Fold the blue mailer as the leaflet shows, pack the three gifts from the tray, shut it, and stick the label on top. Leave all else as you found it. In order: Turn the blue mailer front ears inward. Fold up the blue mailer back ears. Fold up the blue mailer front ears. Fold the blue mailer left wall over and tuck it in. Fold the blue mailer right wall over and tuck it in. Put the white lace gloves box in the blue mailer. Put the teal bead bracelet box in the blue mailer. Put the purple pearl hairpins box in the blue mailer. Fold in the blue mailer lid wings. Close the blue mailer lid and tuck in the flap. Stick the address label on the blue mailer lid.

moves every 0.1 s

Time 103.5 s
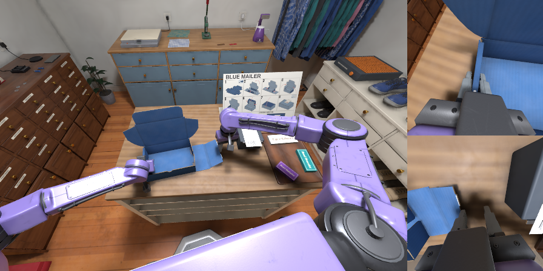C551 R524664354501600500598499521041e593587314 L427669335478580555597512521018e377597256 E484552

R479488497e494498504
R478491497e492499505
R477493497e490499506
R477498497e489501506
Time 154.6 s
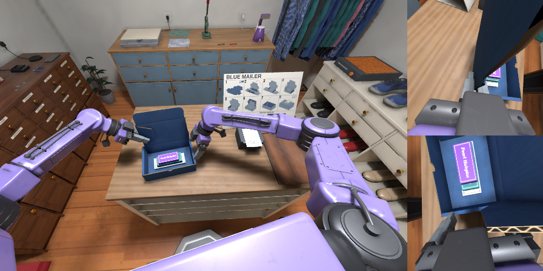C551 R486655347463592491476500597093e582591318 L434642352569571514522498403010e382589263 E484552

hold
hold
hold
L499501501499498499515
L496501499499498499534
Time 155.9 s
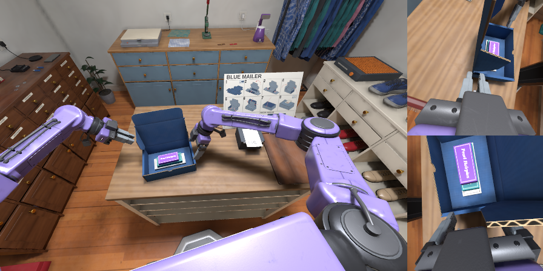C551 R486655347463592491476500597093e582591318 L418636349561578513524498403015e377584259 E484552

L489454520496501526500
L498457519495501527500
L507461516494500528500e528464529
L514464515494500528493e534466530
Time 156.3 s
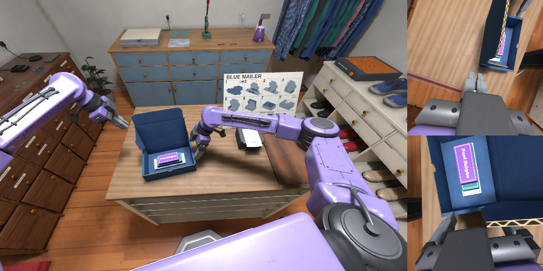C551 R486655347463592491476500597093e582591318 L416620355534594508523500403007e384570268 E484552

L519468514494500527500e539469529
L525471514494500524500e544472528
L536479514496500518500
L548487515497500511500
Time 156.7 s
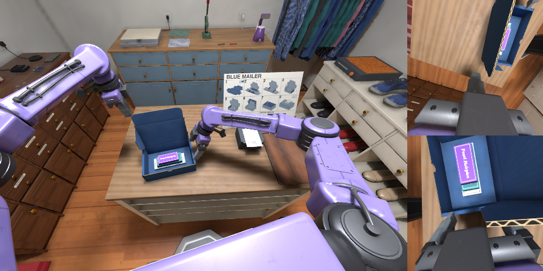C551 R486655347463592491476500597093e582591318 L425609359505600502523501403000e399560278 E484552

L557495515499500505500
L560499515
L561501515e547504519
L559502515500500500500
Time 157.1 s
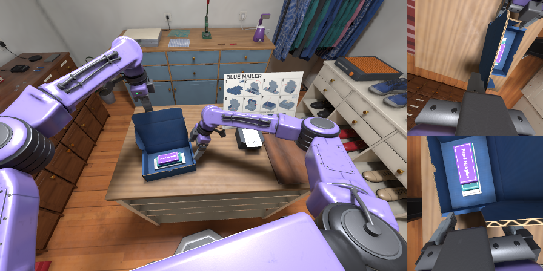C551 R486655347463592491476500597093e582591318 L445607364500600501523501403000e416558286 E484552

L552502513
L541501510
L524501506
hold
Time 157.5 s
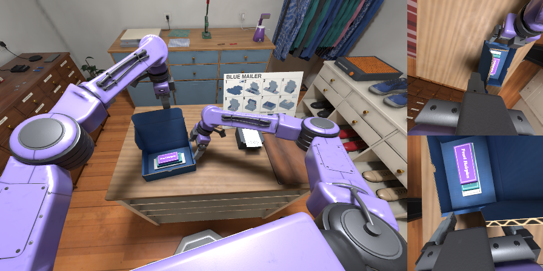C551 R485655347462592491476500597093e581591318 L461607367500600500523500403000e431560289 E484552

hold
hold
hold
L498499494
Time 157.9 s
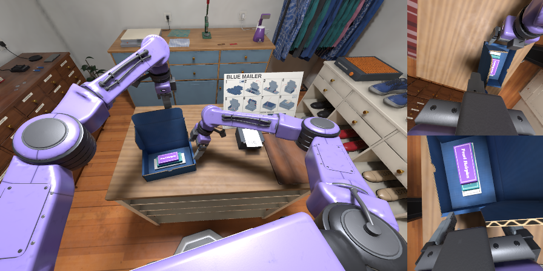C551 R486655347463592491476500597093e582591318 L462607367500600501523501403000e432560289 E484552

R502511500 L497498483
L500498470e457486489
L505501462500500500500e457487486
L509506460504500501500e458488484
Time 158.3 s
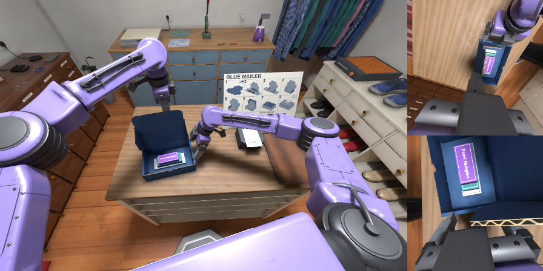C551 R486655347462592491476500597093e582591318 L462607358500600501523501403000e419556286 E484552

L509510462508500502522
L509515463511500503500
L509519463512500503540
L509524464513501503524e475496485
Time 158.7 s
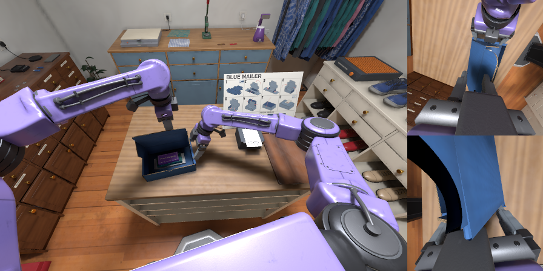C551 R486655347462592491476500597093e582591318 L465611344496599514524515404042e406551279 E484552

L508527467513501503528e480499488
L507531471513501503500e485502492
L507534474513500503524e492502496
L506539475513500503500e497505500
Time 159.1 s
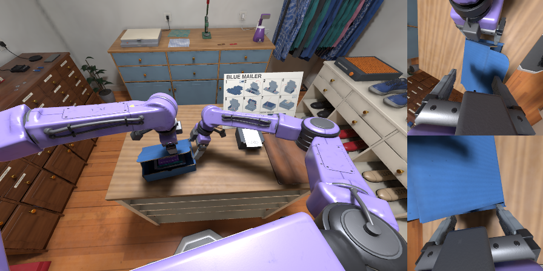C551 R486655347462592491476500597093e582591318 L468621333493595532522532408094e400551276 E484552

L507543474512500503500e502508504
L506545477512500503500e506511508
L505546482511500503500e511515512
L503545488508500502500e509517512
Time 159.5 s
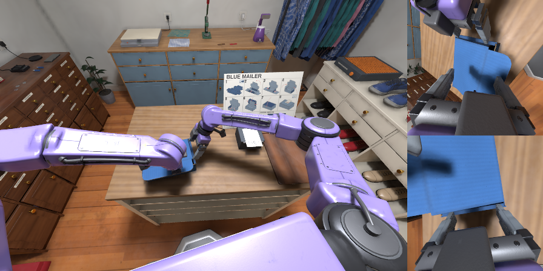C551 R486655347462592491476500597093e582591319 L470637324489588546521548415094e402555278 E484552

L502543493e510521512
L500540500e507523510
L499537506e507524509
L498533510500500501500e504522507
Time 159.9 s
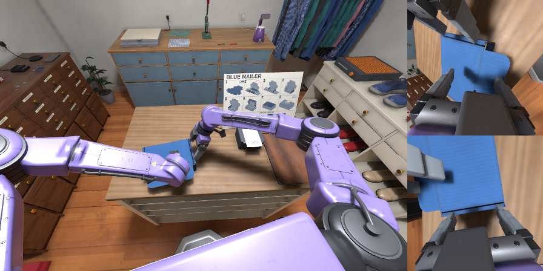C551 R486655347462592491476500597093e582591319 L470651323488586549521551416093e405563282 E484552

L498529510501500501500e505519506
L500521501
L501512492498500499500
L502506487492500498500
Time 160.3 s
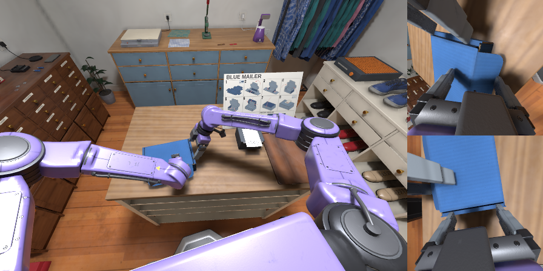C551 R485655347462592491476500597093e581591319 L470658323488586549520551416093e406567284 E484552

L503500486488500497500
L502498491489500497500
hold
hold
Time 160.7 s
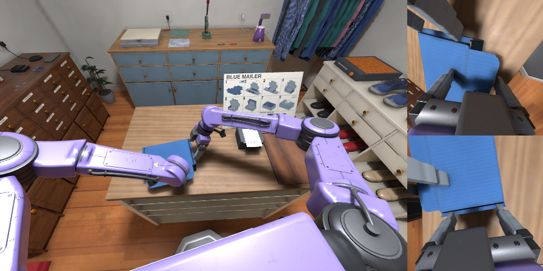C551 R486655347462592491476500597093e582591318 L471658319491592539522540411094e405566283 E484552

hold
R502512500 L500500504496500499500
R502513500 L500498506493499499500
L499498510493499499500
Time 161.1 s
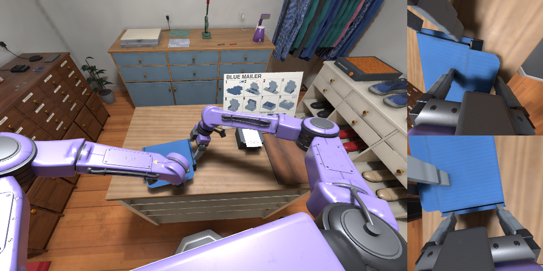C551 R485655347462592491476500597093e582591319 L471658319492593535522536409094e404566283 E484552

R502514500 L498499512497499499500
L498498513504500501500e500501500
L497494514510500502500e501499500
L496489516511500503500
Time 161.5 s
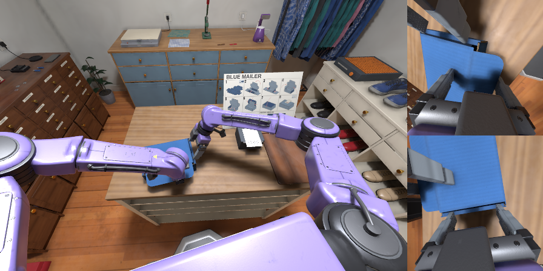C551 R486655347462592491476500597093e582591319 L470656323491592537522538410094e404565283 E484552

L496486518508500502500
L495486520502500501500
L495487521498500499500
L495489522494500498500
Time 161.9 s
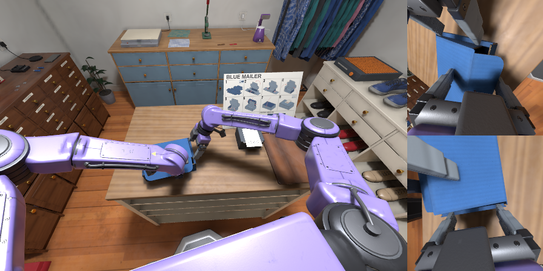C551 R485655347462592491476500597093e581591319 L469651328490591541522542412094e404563282 E484552

L495492522492500498500
L495496522490500497500
R502514500500500498500 L495501522489500497500e500510502
L496505517
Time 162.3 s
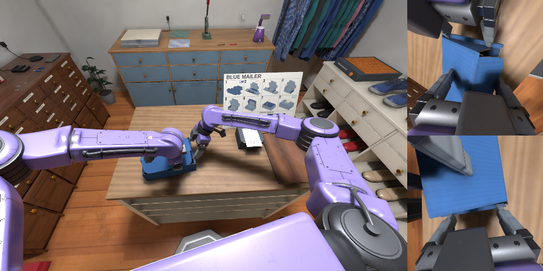C551 R486655348462592491477500597093e581591320 L468648334493595531522532408094e403563283 E484552

L497507512495499499500
L499507507497499499500
L499506504
hold
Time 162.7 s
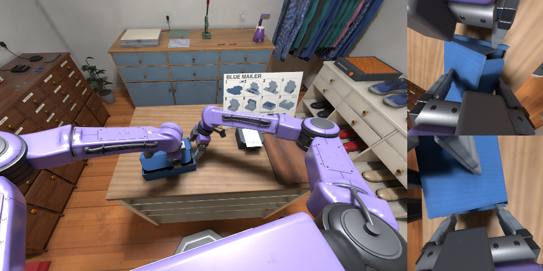C551 R486655348462592491477500597093e582591319 L467648335493596528523529407094e404564282 E484552

L499506503497500499500
L498508507492500498500
L498511510486501497500
L498515509482501496500
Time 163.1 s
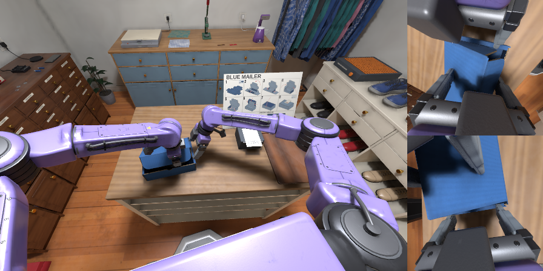C551 R486655348462592491477500597092e581591320 L467648338495597523523523405094e404565283 E484552

L499519505480501495500
L500519500483500496500
L500510500488500497500
L500506499
